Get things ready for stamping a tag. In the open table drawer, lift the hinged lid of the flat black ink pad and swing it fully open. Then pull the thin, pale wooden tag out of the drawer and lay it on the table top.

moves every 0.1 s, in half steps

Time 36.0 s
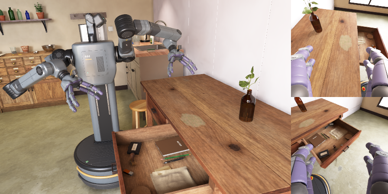C521 R420599499567563461450501414151t522413676i522587676m478587676r478413676e285598563 L558587581523566429406497466151t522588676i522412676m478412676r478588676e471512556

hold
E491498
E467492
E434484
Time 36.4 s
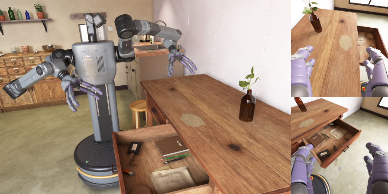C521 R420599499567563461450501414151t522413676i522587676m478587676r478413676e285598563 L558587581523566429406497466151t522588676i522412676m478412676r478588676e471512556

E401477
E378472
E369470
E376471
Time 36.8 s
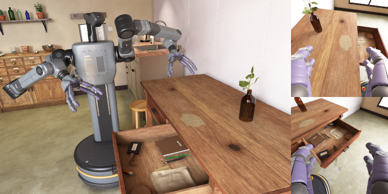C521 R420599499567563461450501414151t522413676i522587676m478587676r478413676e285598563 L558587581523566429406497466151t522588676i522412676m478412676r478588676e471512556

E397476
E431484
hold
hold
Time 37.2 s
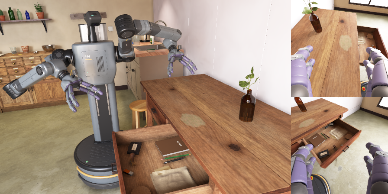C521 R420599499567563461450501414151t522413676i522587676m478587676r478413676e285598563 L558587581523566429406497466151t522588676i522412676m478412676r478588676e471512556

hold
hold
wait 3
R500496500 L500496500
R500486500e500486500 L500486500e500486500
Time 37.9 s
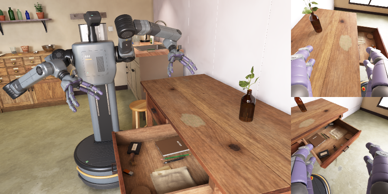C521 R420599499567563461450501414151t522413676i522587676m478587676r478413676e285598563 L558587581523566429406497466151t522588676i522412676m478412676r478588676e471512556

R500472500e499470502 L500472500e500470500
R500460500e500460500 L500460500e500460500
R499452502e501458498 L499452502e497458501
R500450500e502458497 L500450500e497458501
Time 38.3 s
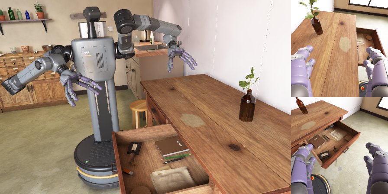C521 R420590499567563461450501414151t522413676i522587676m478587676r478413676e285590562 L558578581523566429406497466151t522588676i522412676m478412676r478588676e471504556

R500454500e502458497 L500452500e497458501
R500458500e501458498 L500458500e500460500
R500460500e500460500 L500460500e502460501
R500460500e500460500 L500462500e502460501
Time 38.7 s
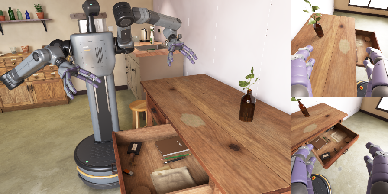C521 R420582499567563461450501414151t522413676i522587676m478587676r478413676e285581562 L558570581523566429406497466151t522588676i522412676m478412676r478588676e470494556

R500460500e500460500 L500462500e502460501
R500462500e499460502 L500464500e503460499
R500460500e499460502 L500460500e503460499
R500460500e499458502 L500458500e500458500
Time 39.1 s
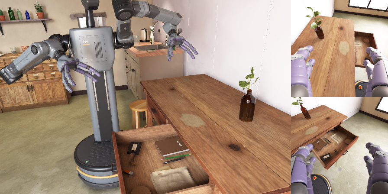C521 R420572499567563461450501414151t522413676i522587676m478587676r478413676e285572562 L558560581523566429406496466151t522588676i522412676m478412676r478588676e471485556

R500460500e499458502 L500460500e500458500
R500466500e498460503 L499466502e504460501
R500478500e497468505 L500478500e506468499
L500490500
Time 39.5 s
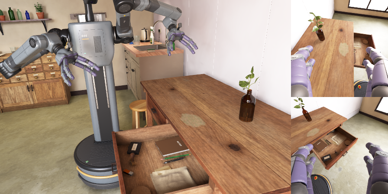C521 R420564499567563461450501414151t522413676i522587676m478587676r478413676e285563563 L558553581523566429406497466151t522588676i522412676m478412676r478588676e471477556

L500498500
R500498500
L500498500
hold
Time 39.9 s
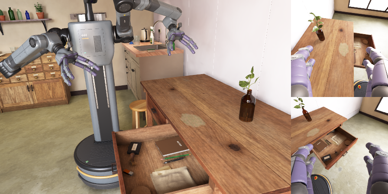C521 R420564499567563461450501414151t522413676i522587676m478587676r478413676e285563563 L558552581523567429406497466151t522588676i522412676m478412676r478588676e471477556

hold
hold
L502500501
L504500505501498498500
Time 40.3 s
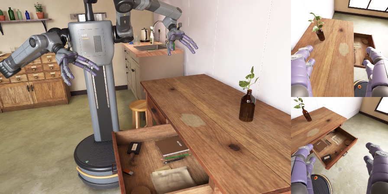C521 R420564499567563461450501414151t522413676i522587676m478587676r478413676e285563563 L559552581524567429406497466151t522588676i522412676m478412676r478588676e472477556

L504500508e503510492
L505498511503496499500e504514491
L507498512503496499500e504512493
L508500513504496498500e506514492
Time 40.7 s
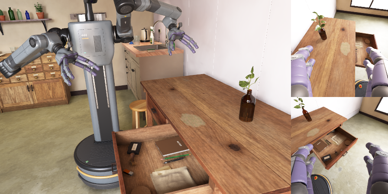C521 R420564499567563461450501414151t522413676i522587676m478587676r478413676e285563563 L560552583526568431407498463151t522588676i522412676m478412676r478588676e473479555

L511500517505494496500e507520490
L511498519505494496500e508520488
L512498522505494496500e511524488
L513498523505492496500e511528488
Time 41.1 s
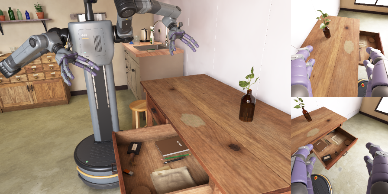C521 R420564499567563461450501414151t522413676i522587676m478587676r478413676e285563563 L562552587531569435409502459151t522588676i522412676m478412676r478588676e474484552

L515496524506492494500e509530487
L515494524507492493500e510532485
L516492527507492493500e513536484
L516492530507490493500e514538486
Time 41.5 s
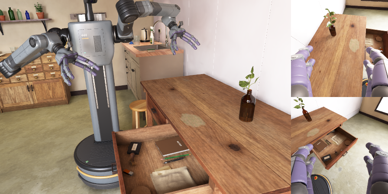C521 R420564499567563461450501414151t522413676i522587676m478587676r478413676e285563563 L567551594539571441412509453151t522588676i522412676m478412676r478588676e477491549

L516490530508490491500e512542486
L516486530509492489500e512544486
L516484530511492491500e515546488
L518480531512492489500e515548488
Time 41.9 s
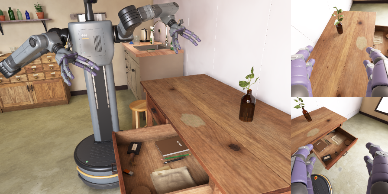C521 R420564499567563461450501414151t522413676i522587676m478587676r478413676e285563563 L571547601548572450416520449151t522588676i522412676m478412676r478588676e480500546

L518478531512492486500e515554488
L516476527512492486500e513554492
L515472524512492486500e513554494
L513468523514494486500e517560497
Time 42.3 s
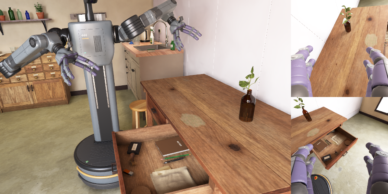C521 R420564499567563461450501414151t522413676i522587676m478587676r478413676e285563563 L574542608558571460422533447151t522588676i522412676m478412676r478588676e483512544

L514466522514494486500e517564497
L514464519516496484500e519566501
L512462515517498482500e517566504
L508460510517498482500e513564506
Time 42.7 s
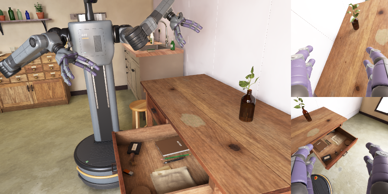C521 R420564499567563461450501414151t522413676i522587676m478587676r478413676e285563563 L577534611566569469428547449151t522588676i522412676m478412676r478588676e487527544

L507458504517498482500e512566508
L506456499517500482500e515572510
L504456491518502481500e512572515
L502458487519504482500e513568520
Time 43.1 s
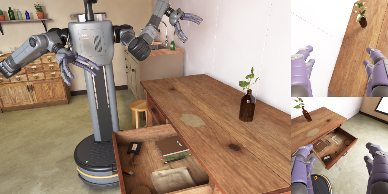C521 R420564499567563461450501414151t522413676i522587676m478587676r478413676e285563563 L579523611576562479436565458151t522588676i522412676m478412676r478588676e490542547

L501458481519506482500e511568519
L498458474519506482500e512568525
L496462466521508483500e512568529
L493466460523510484500e509566530
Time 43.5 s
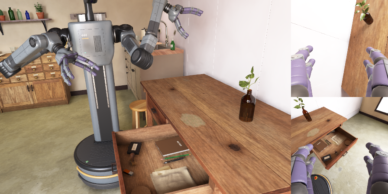C521 R420564499567563461450501414151t522413676i522587676m478587676r478413676e285563563 L578514605583554485444578474151t522588676i522412676m478412676r478588676e493558552

L491472456523512484500e510566535
L488476449523514484500e510566540
L486480445524514485500e508562542
L484488441523514487500e506560545
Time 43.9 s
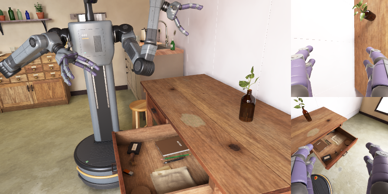C521 R420564499567563461450501414151t522413676i522587676m478587676r478413676e285563563 L576509593587547486452588494151t522588676i522412676m478412676r478588676e495572561

L480496436523516487500e506558549
L478502435524518489500e507554550
L476510431525518491500e506550552
L474518430524518492500e505548554
